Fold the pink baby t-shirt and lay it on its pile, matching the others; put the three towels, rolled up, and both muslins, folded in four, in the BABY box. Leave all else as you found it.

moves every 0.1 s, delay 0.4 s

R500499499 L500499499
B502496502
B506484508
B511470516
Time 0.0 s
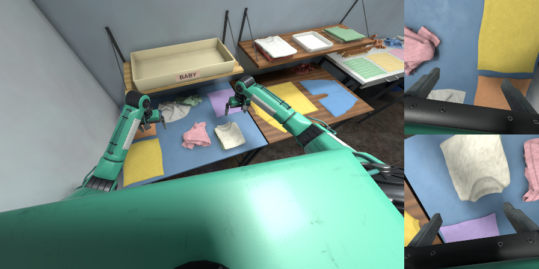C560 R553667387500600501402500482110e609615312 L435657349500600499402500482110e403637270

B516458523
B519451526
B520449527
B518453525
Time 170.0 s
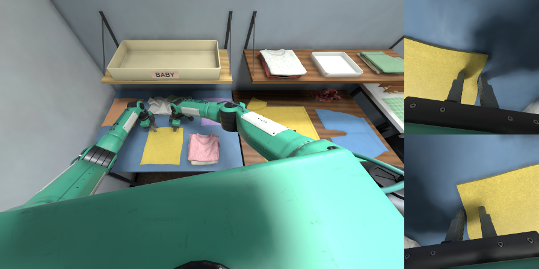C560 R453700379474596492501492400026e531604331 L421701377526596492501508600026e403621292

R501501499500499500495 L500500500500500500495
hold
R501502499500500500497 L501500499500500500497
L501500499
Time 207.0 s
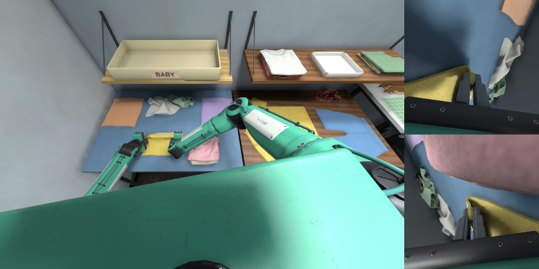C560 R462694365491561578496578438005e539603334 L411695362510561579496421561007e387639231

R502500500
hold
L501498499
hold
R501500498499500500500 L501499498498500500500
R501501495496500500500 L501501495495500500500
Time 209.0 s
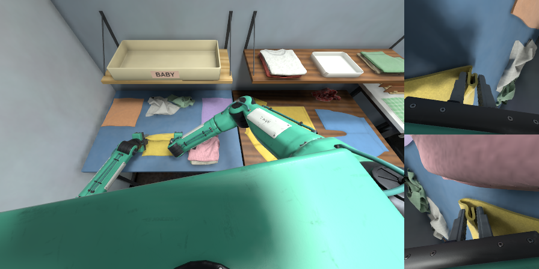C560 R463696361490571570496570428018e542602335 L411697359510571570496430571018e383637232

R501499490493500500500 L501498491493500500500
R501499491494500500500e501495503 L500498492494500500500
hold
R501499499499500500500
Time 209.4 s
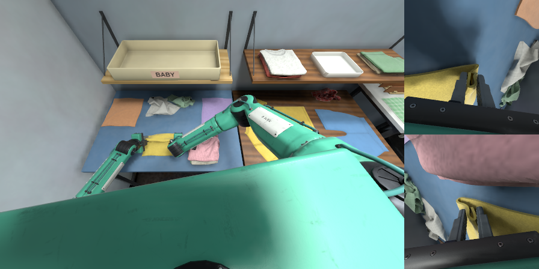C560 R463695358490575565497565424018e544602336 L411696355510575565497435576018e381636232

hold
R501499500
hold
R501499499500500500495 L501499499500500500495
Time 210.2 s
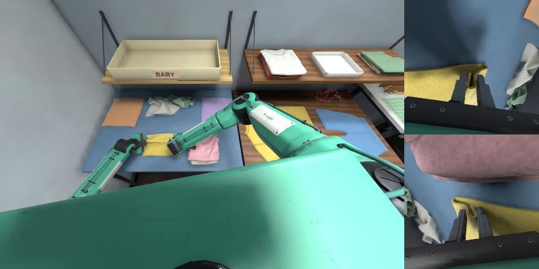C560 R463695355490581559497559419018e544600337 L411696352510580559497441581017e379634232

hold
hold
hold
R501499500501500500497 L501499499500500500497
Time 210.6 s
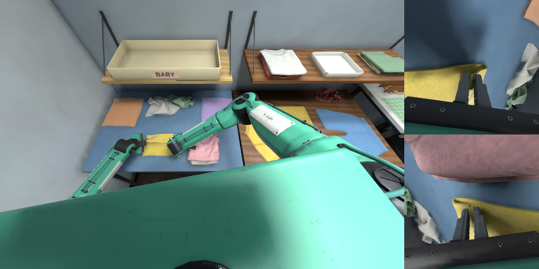C560 R463695355491581558497558419005e544600337 L411696352510580559497441581006e379634232

R501499501 L501499501
R501499502502500500500 L501499503502500501500
R501499504503500501504 L501499505503500501500
R501500506504500501500 L500499507504500500500
R502500507505500500500 L500499510506500500504
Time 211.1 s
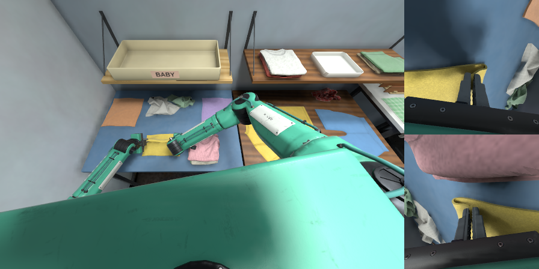C560 R463695355491580559497559419005e544600337 L411696352510580559496441581005e379634232

R502499509507500500500 L500499512507500500500
R502499510507500500500 L500499513507500500500
R501499508506500500500 L500499511506500500500
L501499505
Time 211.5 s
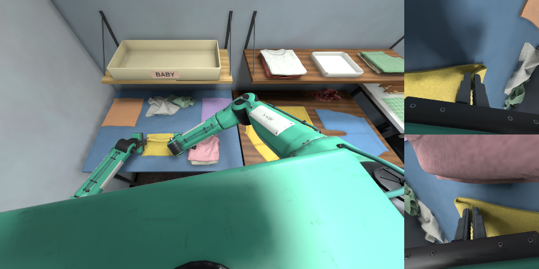C560 R463695357490578562496562421005e544600336 L411696355510578562497438579005e380635233

hold
R501499500
hold
R501497500 L501497499
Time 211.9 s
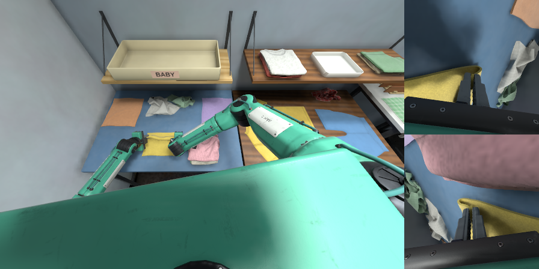C560 R463695361490572569497569427005e543602335 L411696360510572569497431572005e383636234

R500494499 L502494498
R500494499 L502493498
R500496499 L502495498
hold
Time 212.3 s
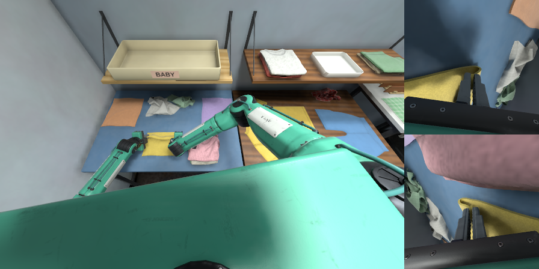C560 R463695361491572569497569428005e543602335 L411696361510571569497431572005e383637235

R501499499
hold
R501499498500500500535 L501498499500500500535
R501498497 L501498497
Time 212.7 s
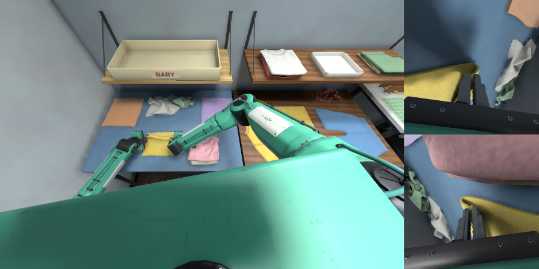C560 R463693361491572569497569428005e543601336 L411695360510571569496431572005e382636234

R501497497 L501497496
R501497497 L501497495
R501498497499500500500 L501498496499500500500
R501498496495500500500 L501498495495500500500
R501498496490500500500e504492505 L501498495490500501500
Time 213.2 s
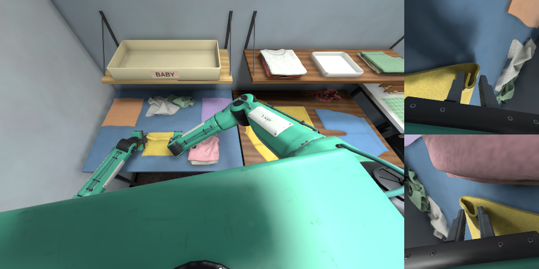C560 R463693360491572569497569428033e543601336 L411694360510572569496431572037e382636234

R501498496485500500500e507489507 L501498495485501501500
R501498497486499500500e507491506 L501498496486501500500
L501498498493500500500
hold
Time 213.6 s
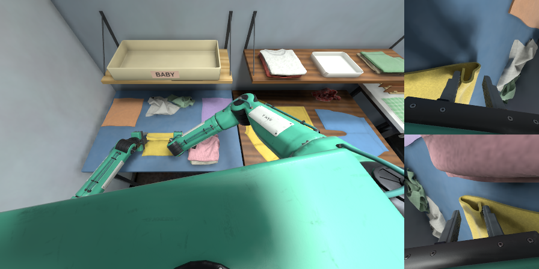C560 R463693359491574567497567425040e544600337 L411694358510574567496433574040e381635233

hold
hold
R498500505495500500540 L503500505495500500540
R496501510490500500500 L505500510491501500500
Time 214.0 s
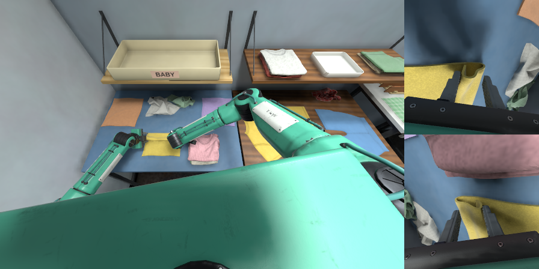C560 R463692358490584553497553415040e546597338 L411694356510584553497447585040e379633239

R496500511489500500500 L505499511489501500500
R497501507488499500500 L505500507488501500500
R497501503487499500500 L505500503488500500500
R497502501487500500500 L504501500487500501500
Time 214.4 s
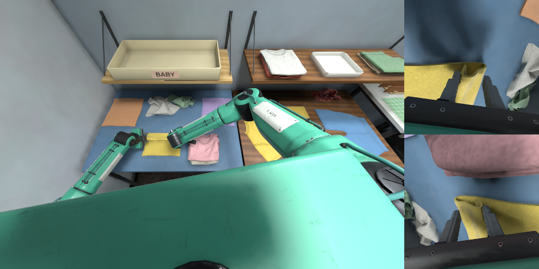C560 R462692359490586551498551414041e546596339 L412694357510586551497449586044e379633242

R496503500487500501500 L504504500486501501500
R497505500487499501500e494502498 L503505501486501500500
R498506501486499500500 L504506500486501500500
R499506501486499500500 L503507499486501500500
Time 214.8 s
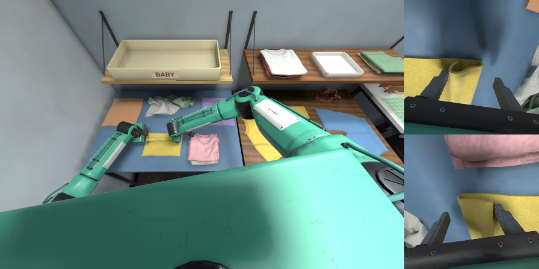C560 R460693363490594534498534406080e546595339 L413694361511593535498465594080e381632253

R499507499485499500500 L503507499485500500500
R499508498486499500500 L502507499486500500500
R499505499492500501500 L502504499491501500500
hold
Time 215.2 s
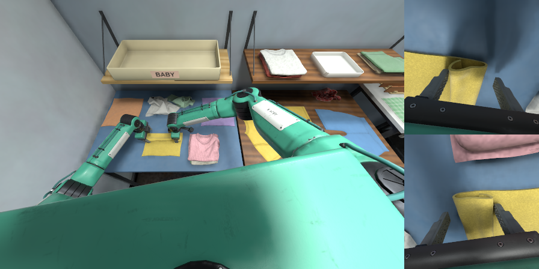C560 R458696363490599514499514401080e544596338 L415697361511598514500486599080e385630264

R501498499500500500500
R501498498
hold
hold
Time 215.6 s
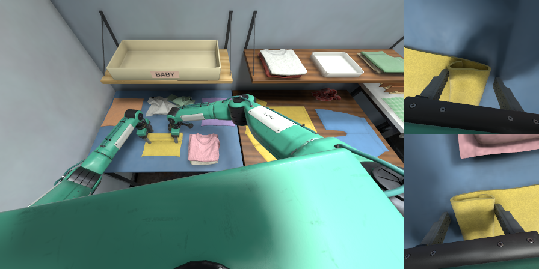C560 R458699363489599495500495400080e540601335 L415701360511599495501505600080e391628273

R501499500
R501499500500500500497 L501498500500500501497
R501498500500500500508 L501498500500500501508
R501498500500500500497 L501499500500500500497
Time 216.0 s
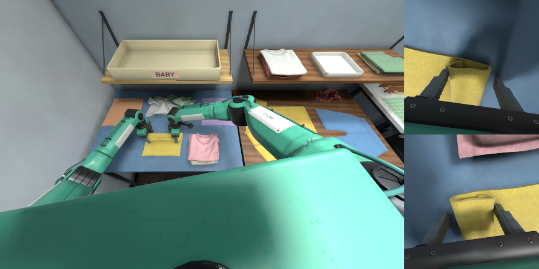C560 R458699363489599495500495400080e540601335 L415700361511599495501505600080e391628274

R501498501 L501499500
R501499501500500500497 L501498501501500500497
R501499501 L501498501
R501499500500500500497 L501499500500500500497
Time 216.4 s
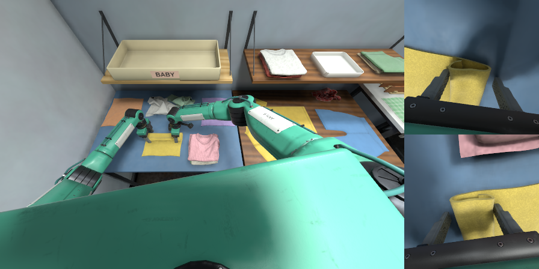C560 R458699363490599495500495400078e540601335 L415700361510599495501505600078e391628274

hold
R502498499500500500497 L501499500500500500497
hold
R501499500501500501497 L501498499500500500497
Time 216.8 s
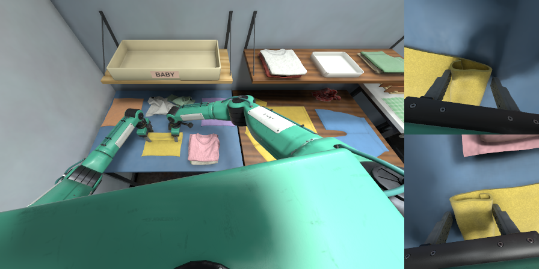C560 R458699364490599494500494400071e539601335 L415700361511599495501505600071e391628274

hold
R501499499500500500497 L501499499500500500497
L501499499
R501499499500500500497 L501499499500500500497
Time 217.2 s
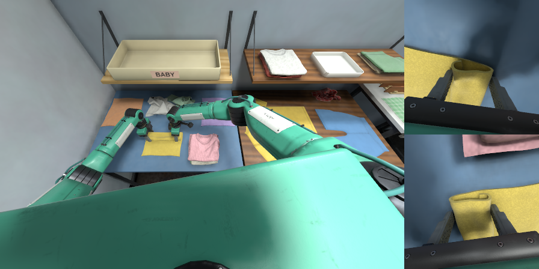C560 R458699364490599494500494400065e540601335 L415700362511599495501505600065e391628275

hold
R501499499500500500497 L501499499500500501497
hold
R501499499500500500497 L501498500500500500497
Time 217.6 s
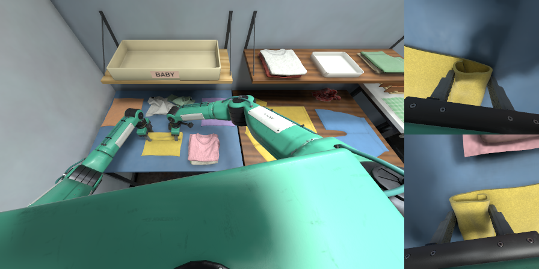C560 R458699364489599495500495400059e540601335 L415700362511599495501505600059e391628275

hold
R501499499500500500497 L501499499500500500497
hold
R501498499500500500497 L501499499501500500497
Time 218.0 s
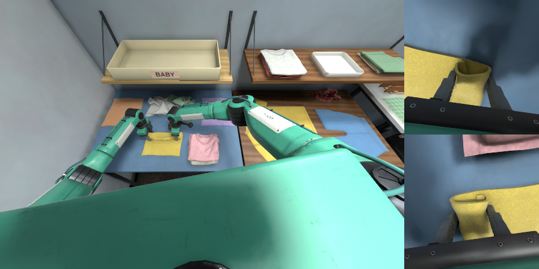C560 R458699364490599495500495400053e540601335 L415700362510599495501505600053e391628275

hold
R502499499500500500497 L501498499500500500497
hold
R501499499500500501497 L501499499500500500497
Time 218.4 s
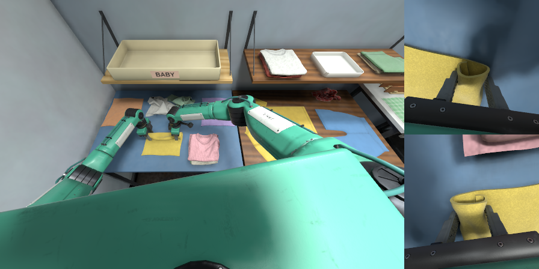C560 R458699364490599495500495400047e539601335 L415700362511599494501506600047e391628275

hold
hold
hold
hold
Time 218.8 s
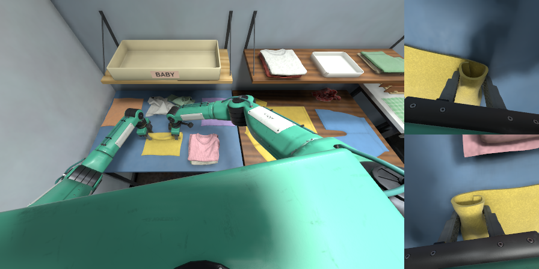C560 R458699364490599494500494400041e540601335 L415700362511599495501505600041e391628275

R501499499500500500496 L501499500500500500496
R501499500
R501499500501500500496 L501498500500500501496
hold
R501498499500500500496 L501498499500500500496
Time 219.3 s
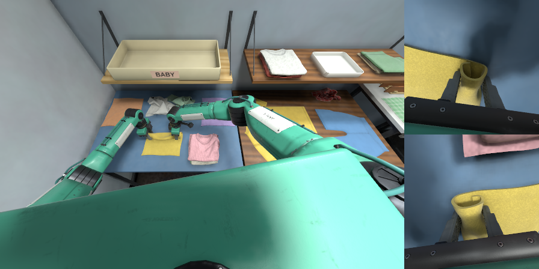C560 R458699364489599494500494400034e540601335 L415700362511599495501505600034e391628274

hold
R501499499500500500496 L501499499500500500496
hold
R502499499500500500496 L501499499500500500496
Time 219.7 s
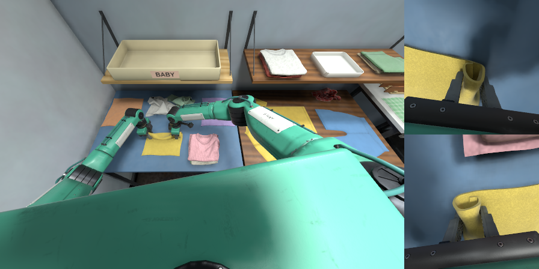C560 R458699364489599495500495400027e540601335 L415700362510599495501505600026e391628275

hold
R501499499500500500496 L501499499500500500496
hold
R501499499500500500496 L501499499500500500496
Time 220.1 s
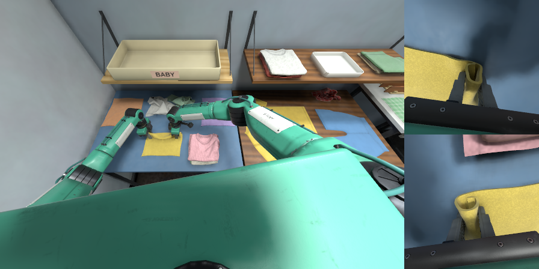C560 R458699364489599495500495400019e540601335 L415700362511599495501505600019e391628275

hold
L501498499500500500496
hold
R501498500500500500496 L500499500500500501497
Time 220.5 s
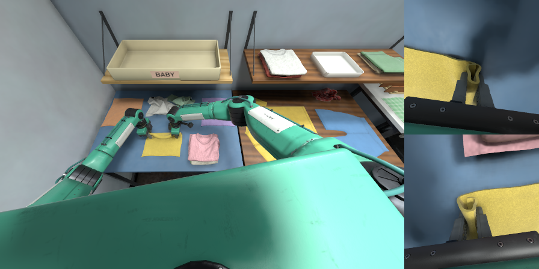C560 R458699364490599495500495400014e540601335 L415700362511599495501505600014e391628275

L501499500500500501497
L501498500501500500506
R501499500500500500506
L501499500500500500500
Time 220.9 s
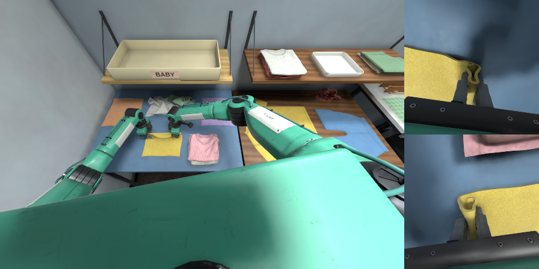C560 R458699364490599495500494400014e540601335 L415700362511599495501505600013e391628275

L501499500
hold
hold
R502497499506500500500 L500497499506499500500
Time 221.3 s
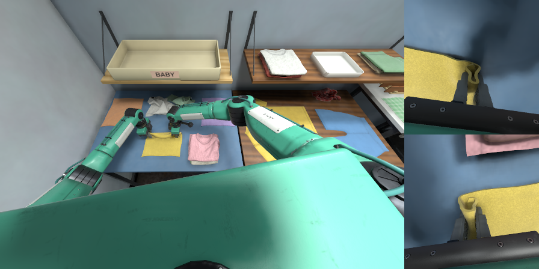C560 R458699365490599494500494400014e539601335 L415700362511599495501505600013e391628275

R503495499512501500500 L499495498512499500500
R503494498514501500500e506488507 L499494497514499500500
R503494497514501501506 L499494498514499500500
R503494499514501501500 L499495499513500500500
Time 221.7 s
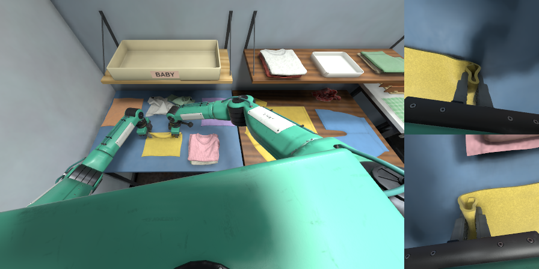C560 R458699365490599495500495400014e539601335 L415700362511599496501504600013e391627275

R503496499512500500500 L499496500512500500500e496507480
R502497500507500500500 L499496500508499500506e499505487
L500498499
R502499499501500500506 L500499499501500501500
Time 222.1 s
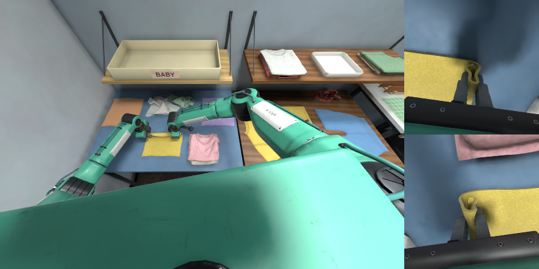C560 R458697364489598517499517401013e543596338 L415698362511598517499483599013e386630265

hold
hold
hold
R502498499507501499500 L500498499506500500500
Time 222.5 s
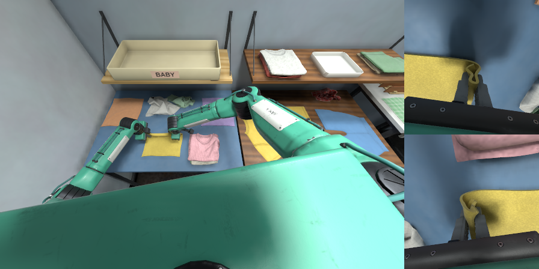C560 R458696365489596526499526403011e544595339 L414697362511596526499474597011e385632259

R502498498513501499500 L500497499513499500500
R502497497516501499500 L499497497516499501500
R502497497516501500500 L500496497516499501500
R502497497515501500500e492503497 L500496498516499500500
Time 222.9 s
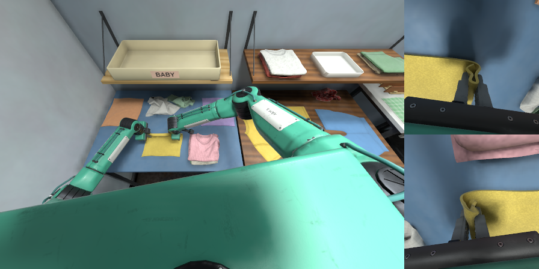C560 R459696364489596527498527404011e544595339 L414697362511596527499473596011e385632258

R502497498515501500500 L500497498515499500500
R501497498515501500500 L500497497514499500500
R501498497514501500500 L500496497514499500500
R501497497513501500500 L500496497514499500506
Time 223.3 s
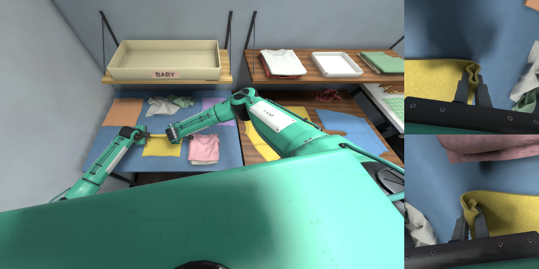C560 R459695364490587548497548412011e542596338 L414696362510587548498452587011e383634248

R501496496513501500500 L501497496514499501500
R501496496513500500500 L502497496513499501506
R501496496512500500500 L502497496512500500506
R501498497508501500500 L501497497508500500500
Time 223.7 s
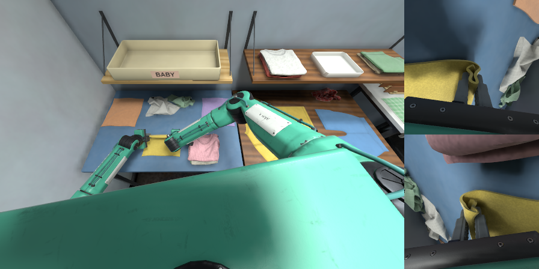C560 R459694363490575566496566425011e539598336 L414695361510575566496434575010e383636238

L500499499503500500506
L501499500
hold
hold
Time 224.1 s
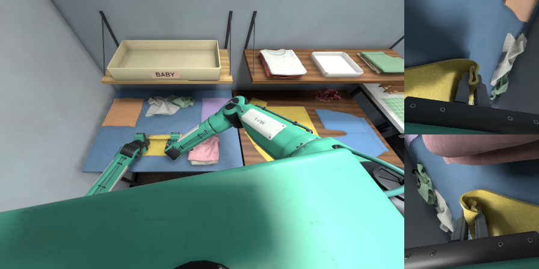C560 R459693361491562578496578437011e536602334 L415694359510562578496422562008e386639229

R501498499498500500527 L501499498498500500530
R501498498495499500500 L501498498495500500500
R502499498493499500500 L501498499493500500500
R502499498492500500500 L502498499492500500500
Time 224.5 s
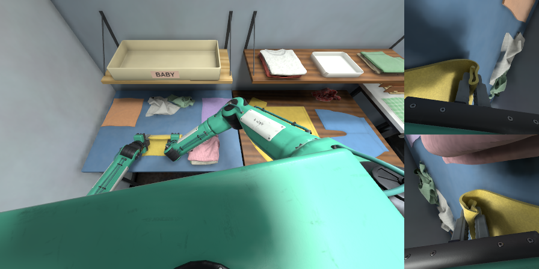C560 R458693361491561579496579438011e535602333 L414694359510561579496421561008e387639228

R502499498491500500500 L502499497491500500500
R501500496490499500500 L501499497490501501500
R501500496488499500500 L501499496488501501500e495495516
R501500496486500500500 L501500496486501500500
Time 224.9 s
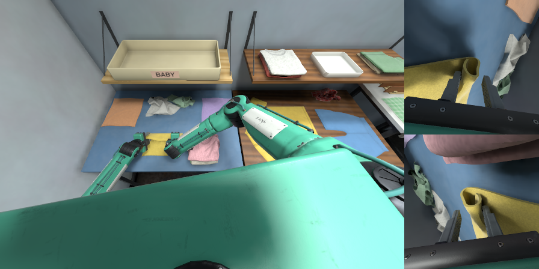C560 R459693361491567573496573432038e537601334 L414694359510567574496426568038e385638230

R501500496485500500500 L502501495485501500500
R501501495485499500500 L501500495485500500500
R501500496491499500500 L501499497491500500500
hold
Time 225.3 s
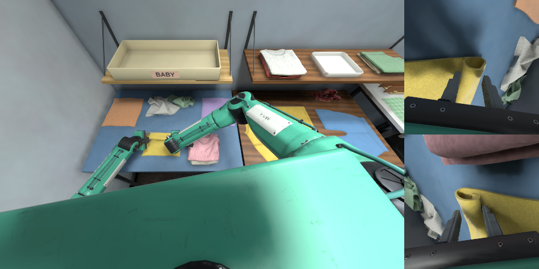C560 R459693360491579561497561421038e540599337 L415694358510578561497439579038e382636236

L501499498499500500500
hold
hold
R501494504494500500496 L501495504494501500496
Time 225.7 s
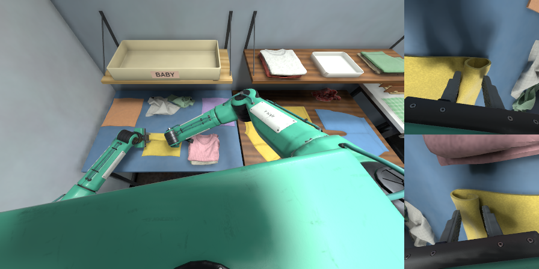C560 R459694358490588547498547412038e543597338 L415695356510587547497453588038e380634242

R501490508487500500500 L501490508488501500500
R501490512485499500500 L501489511486501500500
R501494512484499500500 L501493512485501501500
R501498514483499500500 L501498515483501501500
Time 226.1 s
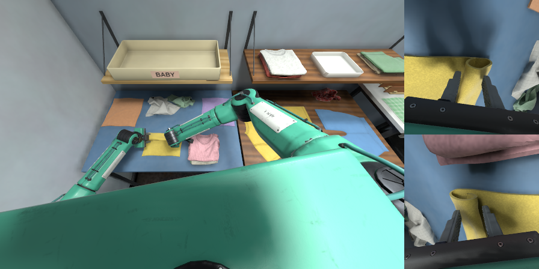C560 R459694358490588546498546411038e543597338 L415695356510588546497454589037e380634243

R500501516483499501500 L501501517482501500500
R500504516483499501500 L501504517482500500500
R501506514484499500500 L501505515484500500500
R501508509487500500500 L502506509488501500500
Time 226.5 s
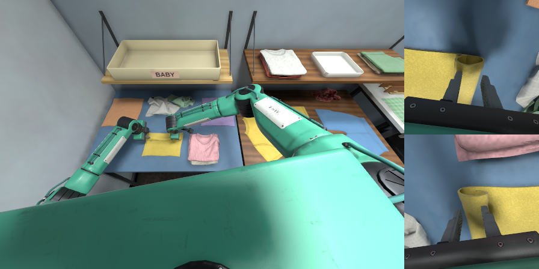C560 R459690363490597524499524403034e545593340 L415692361510596525499475597034e382631256

R500507505491500500500 L502507504490501500500
R501508502494499500500 L501508501493500501500
R501507501495499500500 L501507501495500501500
R502505500 L500504500
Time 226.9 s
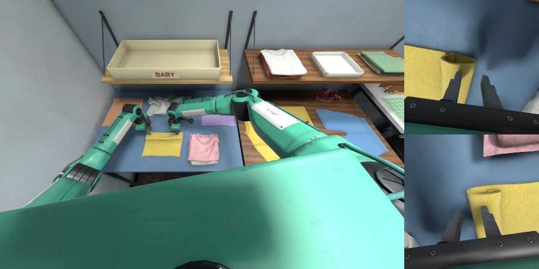C560 R459693370490599499500499400034e542596337 L415694368511599500500500600034e390626276

hold
hold
hold
hold
